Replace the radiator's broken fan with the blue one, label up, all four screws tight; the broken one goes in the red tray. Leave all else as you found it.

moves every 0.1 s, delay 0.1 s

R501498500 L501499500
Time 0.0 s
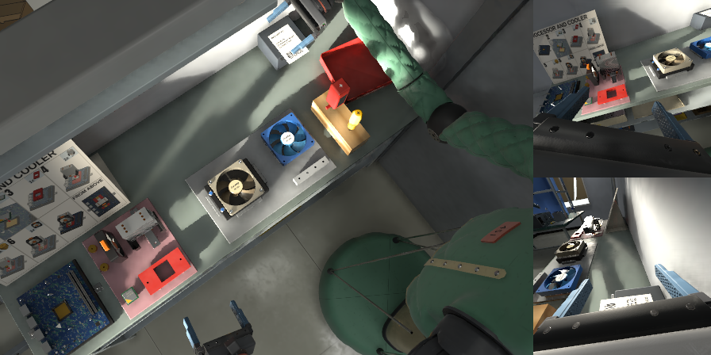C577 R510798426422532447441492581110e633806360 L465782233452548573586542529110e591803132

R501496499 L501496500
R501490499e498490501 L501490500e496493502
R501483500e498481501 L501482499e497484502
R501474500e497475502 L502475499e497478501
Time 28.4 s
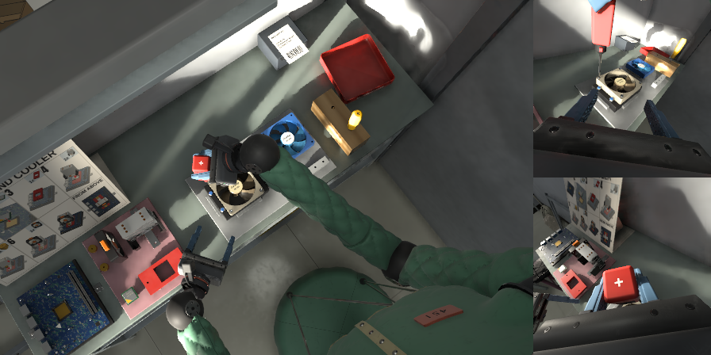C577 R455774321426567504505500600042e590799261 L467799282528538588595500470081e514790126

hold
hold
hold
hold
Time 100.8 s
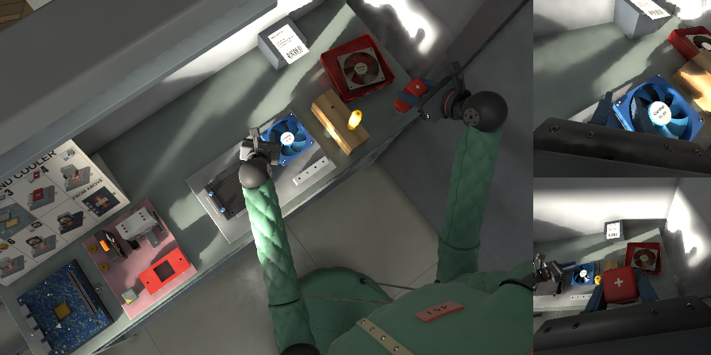C577 R587759367450567555574501567042e624803241 L499826361512564576599500484034e522802197

hold
L500498499500500500466
hold
hold
hold
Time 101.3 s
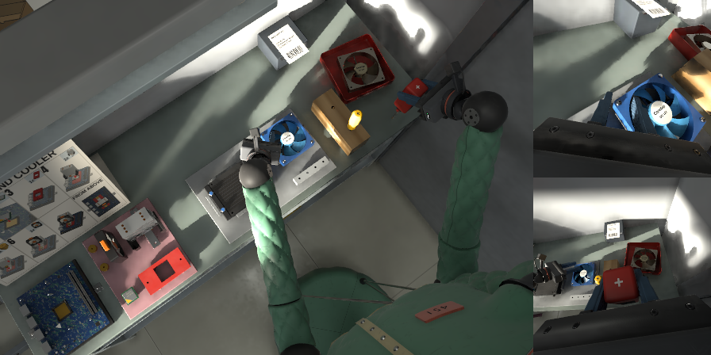C577 R587759367450567555574500567042e624803241 L500826361512564576599500484034e522802197

hold
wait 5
L500498499
L500495499
L500490499
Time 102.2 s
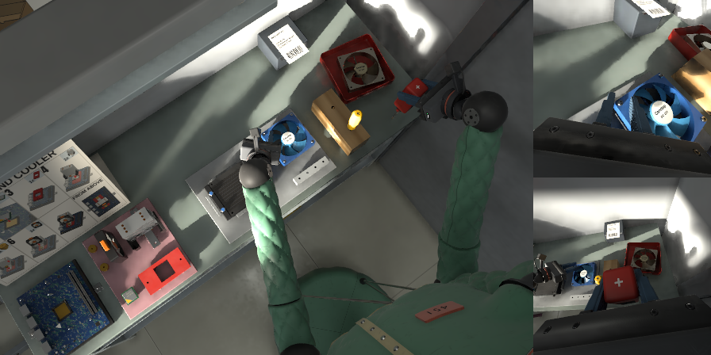C577 R587759367450567555574501567042e624803241 L500826361512564576599500484025e522802197

L499484498
L494482493
L488481486e506500498
L478482476e509500492
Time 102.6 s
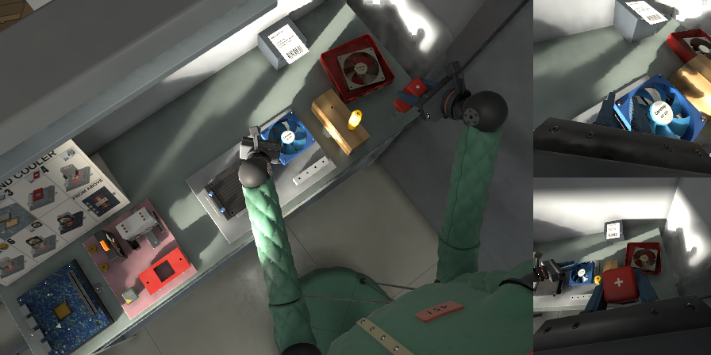C577 R587759367450567555574501567042e624803241 L499821360512565575599500484025e522802197

L471485469e499501485
L466490465e484502478
L463492463e477502474
L464495463e476501473
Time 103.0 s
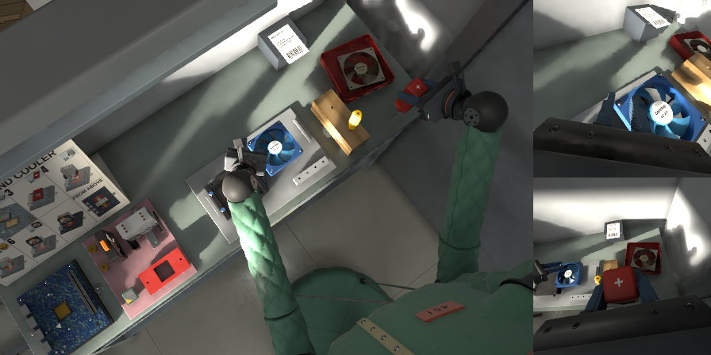C577 R587759367450567555574501567042e624803241 L487815349512564576599500484025e521803190

L464496463e476500472
L463498462e475499471
L465499463500500500500e476498472
L469501468
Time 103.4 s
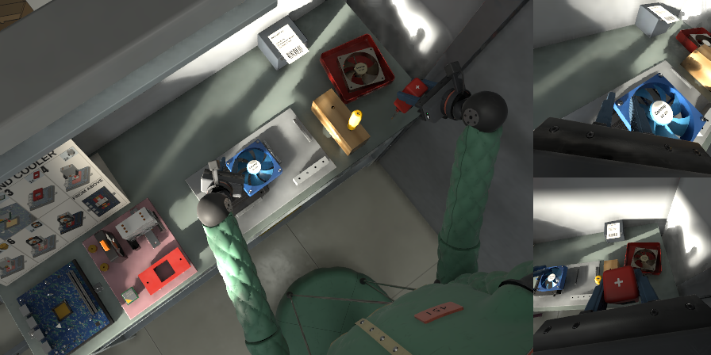C577 R587759367450567555574500567042e624803241 L472814334512564576599500484025e512803177

L476504475
L486506485
L493506493
L498503497500500500500
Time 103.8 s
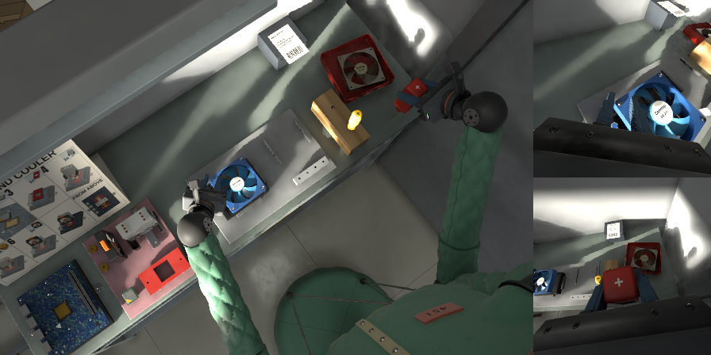C577 R587759367450567555574500567042e624803241 L461816323512564576599501484025e506802168

hold
L501498499
hold
hold
hold
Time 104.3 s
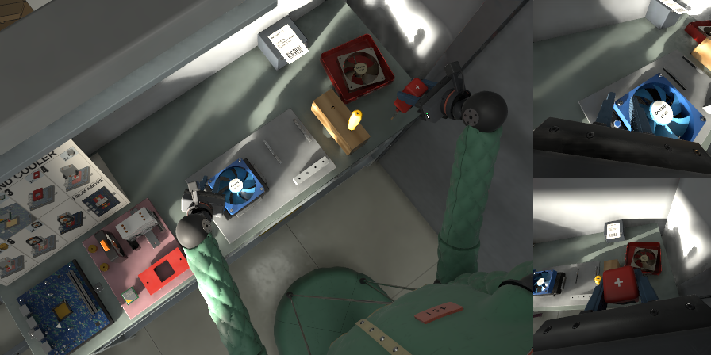C577 R587759367450567555574500567042e624803241 L461817323511564576599501484025e506802168

L500499499
L500500499
L500502499
L500504499
L501504499
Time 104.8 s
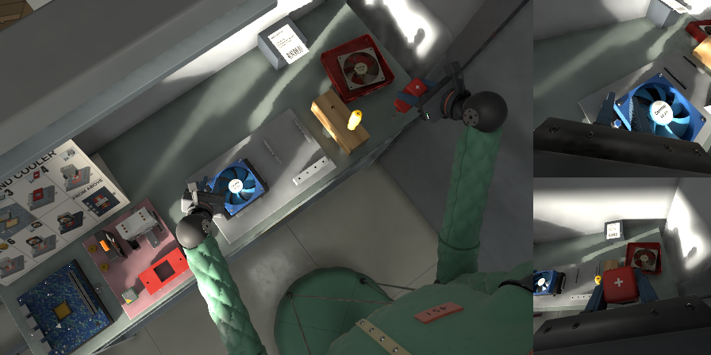C577 R587759367450567555574500567042e624803241 L461818323511564576599501484025e506802167

L501503499
L500502499
L500502499
hold
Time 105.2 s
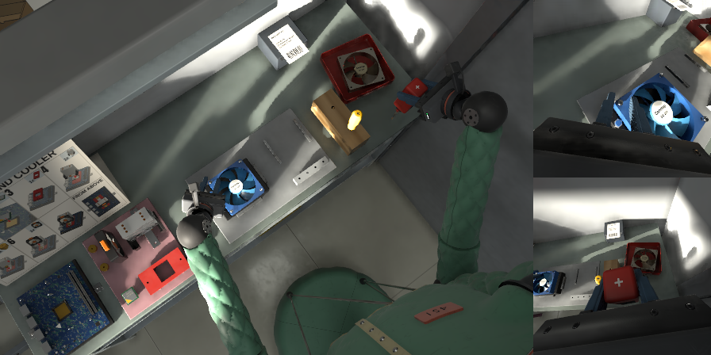C577 R587759367450567555574500567042e624803241 L461820323512564576599500484025e506802167

hold
hold
R495498495500498500500 L500500499500500500510
R488498489500495500500 L500499499500500500509
R477498481501490500500 L500497499
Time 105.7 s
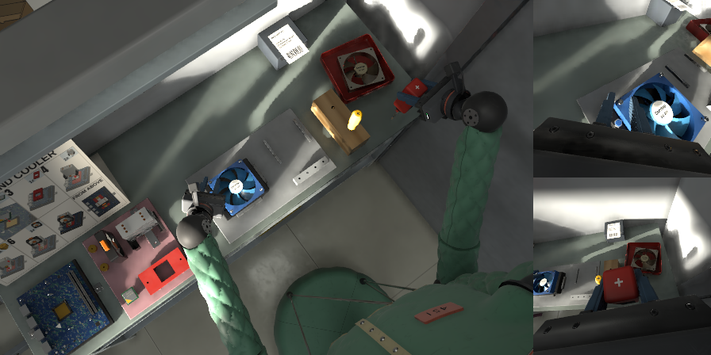C577 R586759366450567554573500568042e623803241 L461820323512564576599500484025e506802167

R467498473501486500500e503500494 L500493499500501500504
R461498468500484500500e503500495 L501486499501502500500
R458498466500482500500e502500497 L501480498502503499507
R457498465500481500500e500500499 L503476495505507498500
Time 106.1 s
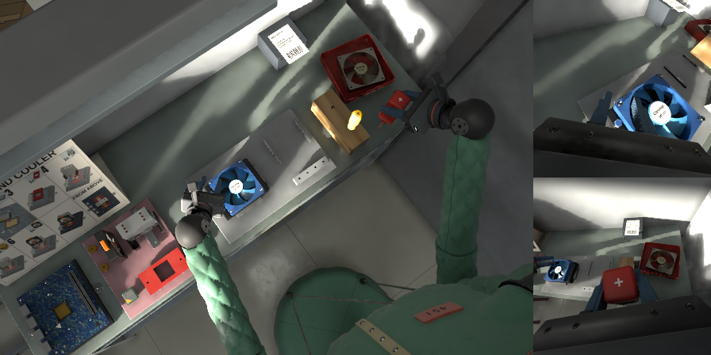C577 R573759357441567545560500580042e624803237 L461818323513564576599500483035e505802167

R457498464500481500500e499500501 L504475492507511496508
R456497464500481500500e497500503 L504474490508514495500
R456497465500481500500e496500506 L504473490509515494507
R456498468500481500500e493501510 L505472490510516494500
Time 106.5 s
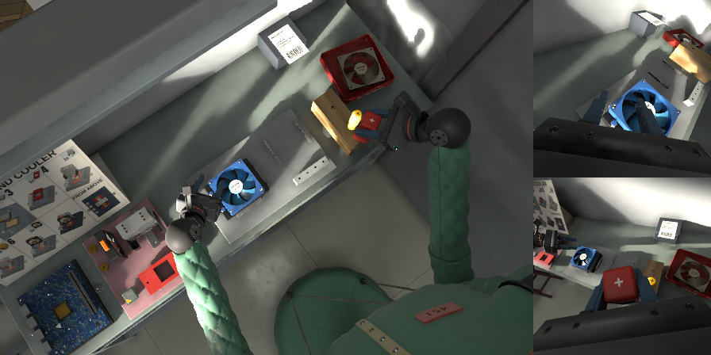C577 R555759342431567528537499593042e624803236 L462808320527557578595498469049e496800163

R456498471500481501500e490502514 L505472490510516494507
R454498473499481501500e486501519 L505472489510516495500
R454498476499482500500 L506472489510516495508
R454499479500482500500 L506473489509516494500
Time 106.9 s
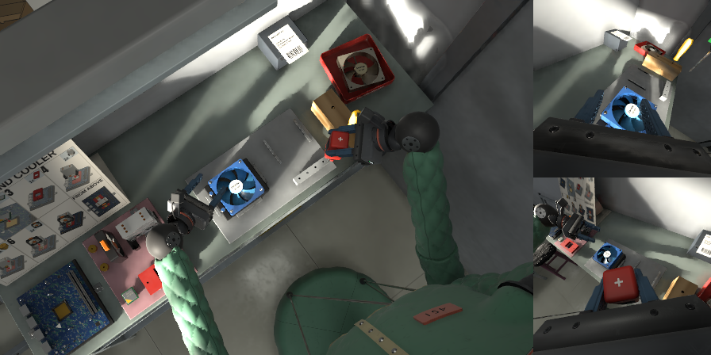C577 R535759330426567508511500599042e621803240 L464797316548543576585496448063e485798160

R452500481500481500500 L506473488509516494506
R452501485500481500500e480499533 L505473488510515494500
R451502488500481501500e492497547 L505474489509514495503
R452504490500482501500e491495549 L504480491507511496500
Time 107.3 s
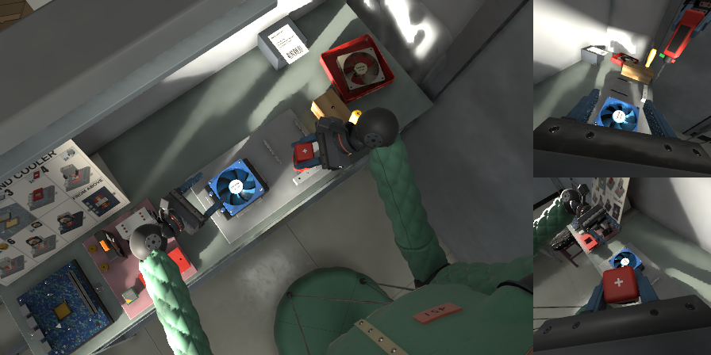C577 R514760322427568489484500599042e612803251 L466786311568528568571498430077e478796160

R452504490500482500500e489493552 L504487494504507498500
R452503489500482500500e486490553 L503494497502504499500
R453503490500482500500e477488545
R456503491500483501500e477487544 L502498499
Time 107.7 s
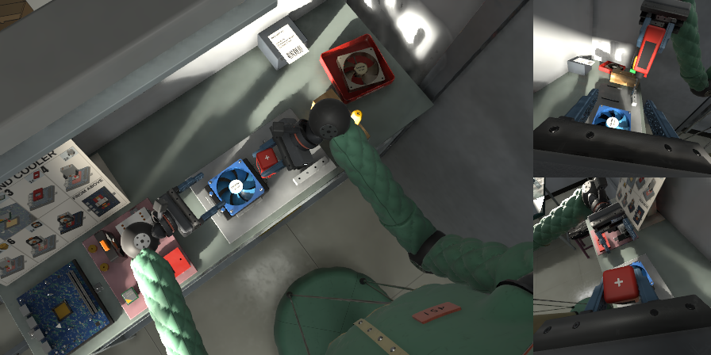C577 R491763318434568467456500590042e607799275 L466781309576521561563500422080e475795162

R459502491500484501500e480485546
R471501494500488500500e483487535
R483499497500493500500
R493498498
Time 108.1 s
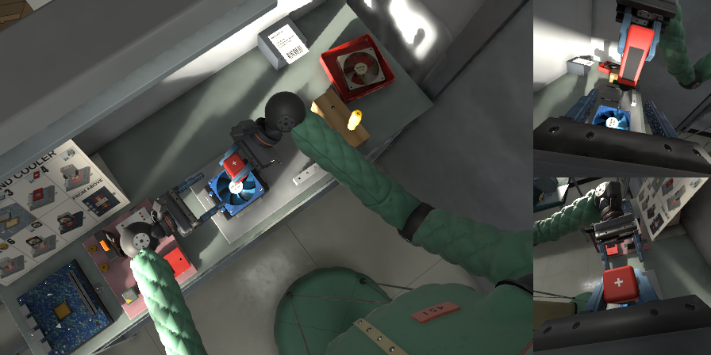C577 R476765315441567455440500580042e601795287 L466781308576521561563500422080e475795162

R498497499500499501500
R501497500
hold
hold
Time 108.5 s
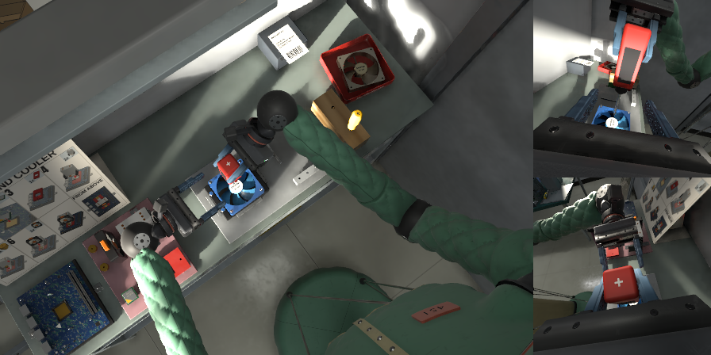C577 R474765314442567454437500578042e600794288 L467781308576521561563500422080e475795162

hold
R502498501
R503498501 L503499501
R503498501
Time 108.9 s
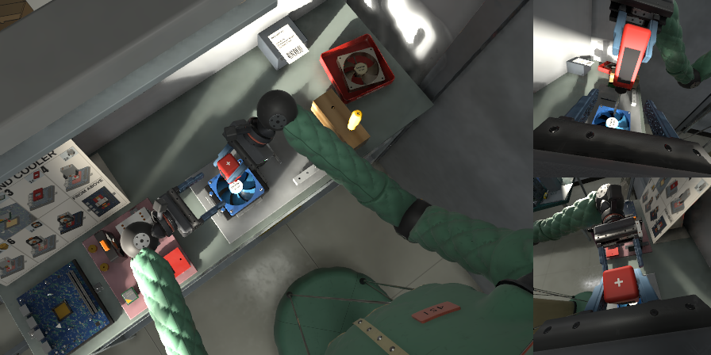C577 R474765315442567454437500578042e600794288 L467781308576521561563500422080e475795162

hold
hold
hold
L505499502
L509500505
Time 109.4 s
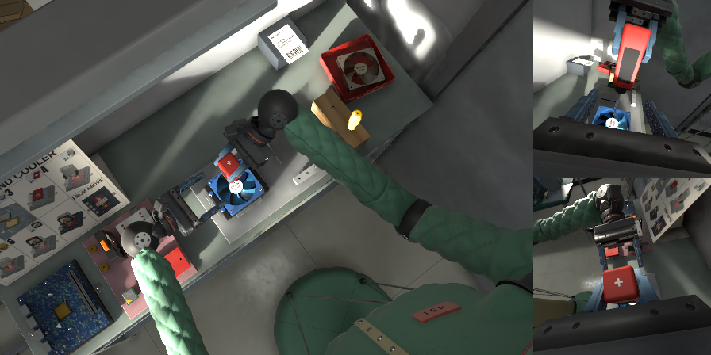C577 R474765315442567454437500578042e600794288 L467781309576521561563500422080e475795162

L516502511
L521504515
L524505517
L524505516
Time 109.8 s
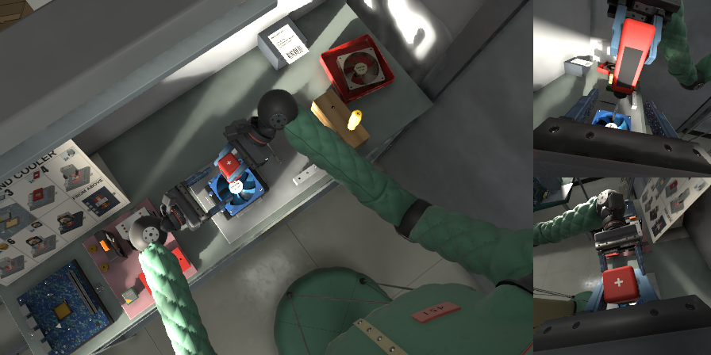C577 R474765315442567454437500578042e600794288 L474783314576521561562500422080e478797166

L519504511
L514502506
L508500501
L506499498
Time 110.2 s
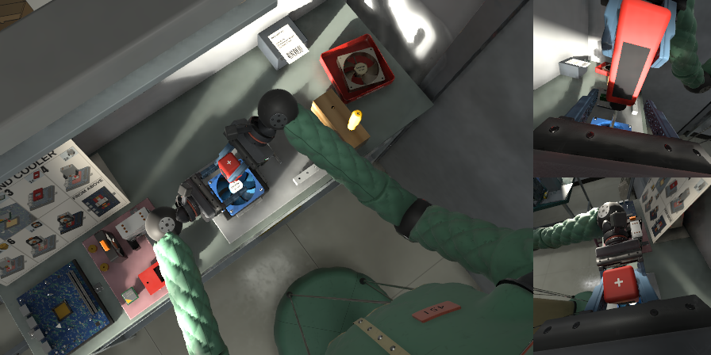C577 R474765315442567454437500578042e600794288 L480784318576521561563500422080e481798168

L505499495
L505499495
L505498495
R502497501 L505498496
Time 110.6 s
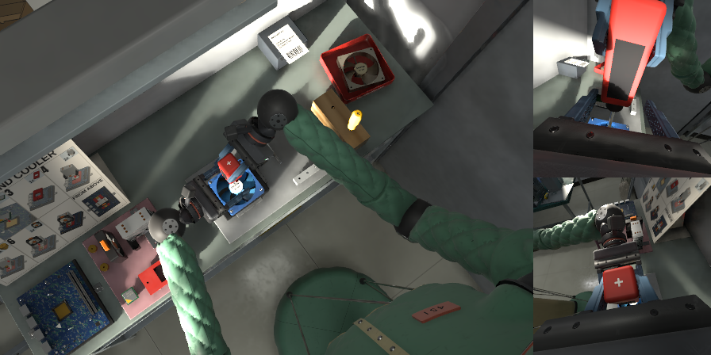C577 R474765315442567453437501578042e600794288 L482785317576521561563500422080e482798167

hold
R502498500 L501498499
L497498499
L492497498
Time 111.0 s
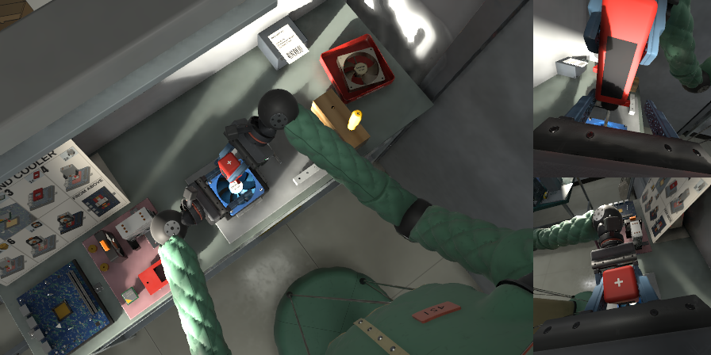C577 R474765315442567454437500578042e600794288 L483784316576521561563500422080e482798166

L482495492
L473493485500499500500
L472496479499496501500e492496486
L480501476498493501500e503497479
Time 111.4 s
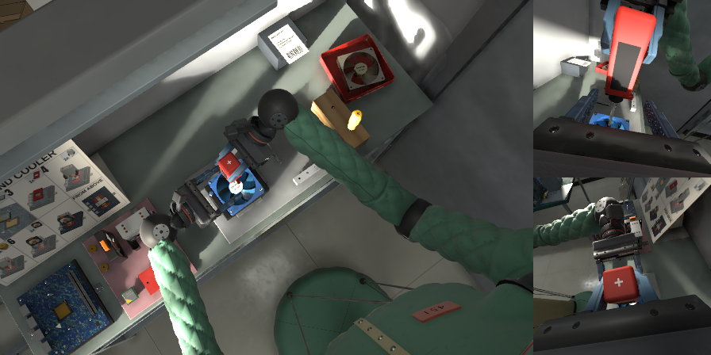C577 R474765315442567454437500578042e600794288 L473783312575521562564500423080e478796161

L489508474497489502500e515498470
L496513474497486503500
R502498498500502500500 L500516474496484503500
R501499497500505500500 L500517474496483503500
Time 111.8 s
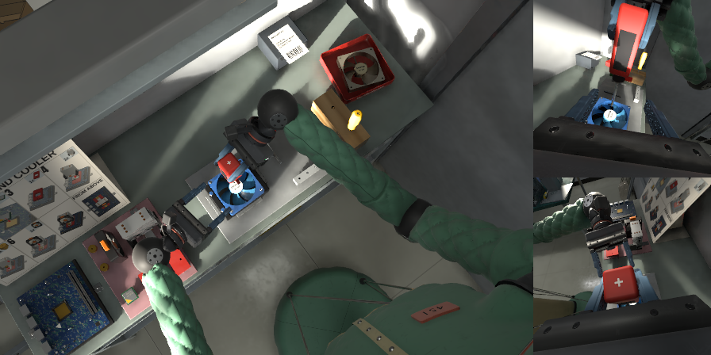C577 R474765315442567454437500578042e600794288 L468786303565525571574499433080e484795150

R499501494500510500500 L500517473496483503500
R498502491500513500500 L500517473496483503500
R498503489500515500500 L499517474496484503500
R499503489500516500500 L499515476496485502500
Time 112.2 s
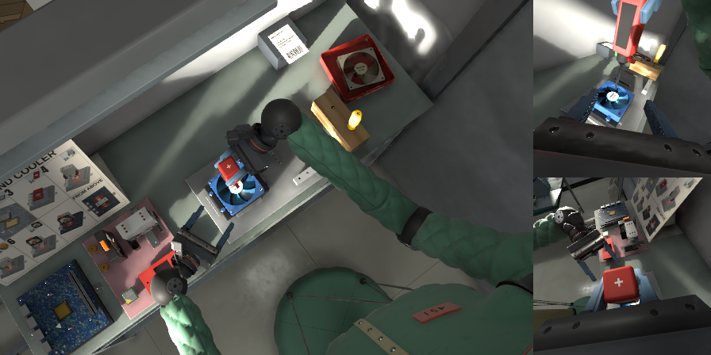C577 R473766312436567463450500587042e601797279 L468795290542533584590499456080e504792131

R499503489500517500500 L500511481497488502500
R499502489500517500500 L500507487498492502500
R498502489500517500500 L501503494
R498503489500517500500
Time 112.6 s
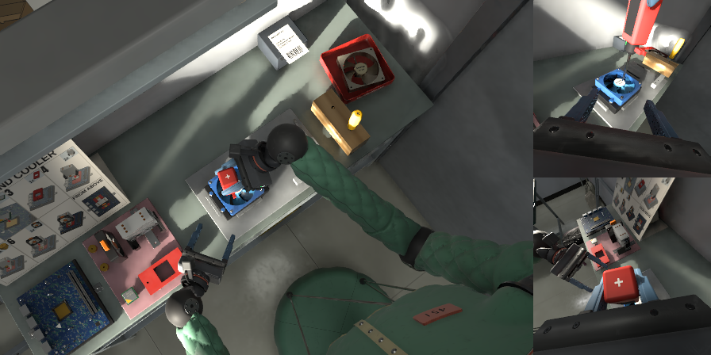C577 R472768308429567480473500596042e603800265 L467799283528537588595500469080e515790125

R499503489500516500500
R500502489500516501500e493503453 L501499500
R501502489500514501500e487501444
R501503488500512500500e489499452
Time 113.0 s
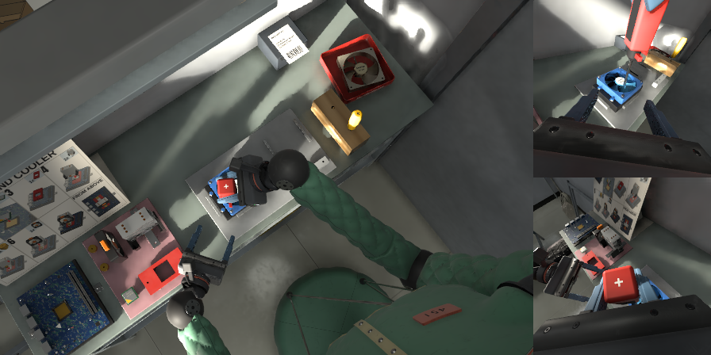C577 R471770303426567497496500600042e600802246 L467800283528538588595500469080e514790126

R500504490500507500500
R500503494500503500500
R502501498
hold
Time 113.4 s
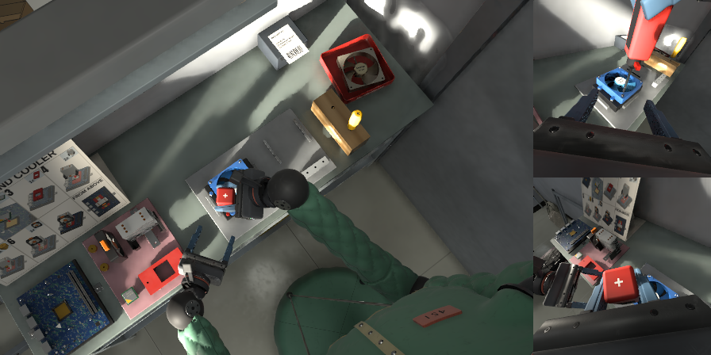C577 R471772300426567504505500600042e600802238 L467800283528538588595500469080e514790126

hold
hold
hold
hold
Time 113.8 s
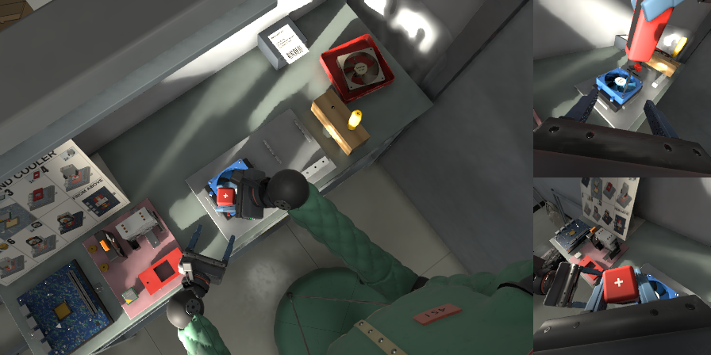C577 R471772300426567504505500600042e600802238 L467800283528538588595500469080e514790126

hold
R502498499
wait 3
R501498499
R500499499
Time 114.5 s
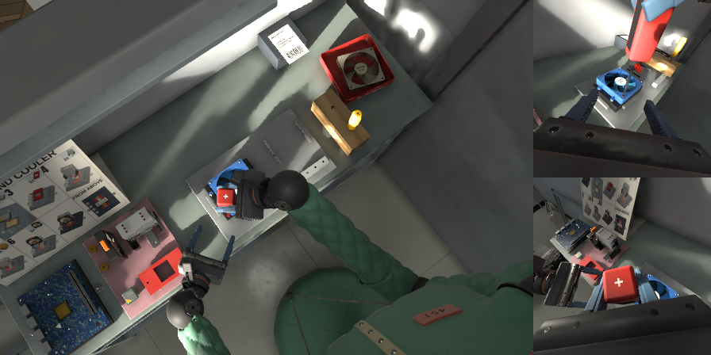C577 R471772300426567504505500600042e600802238 L467800283528538588595500469080e514790126

R501501499
R502502499
R502502500
R501500500
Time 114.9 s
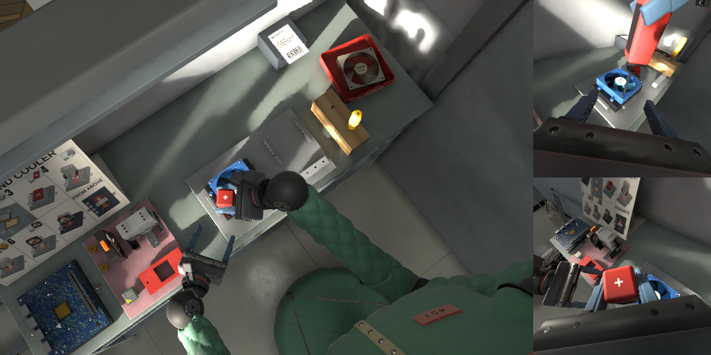C577 R471773299426567504505500600042e600802237 L467800283528538588595500469080e514790126

R501500500
hold
hold
R502502500
R502504500
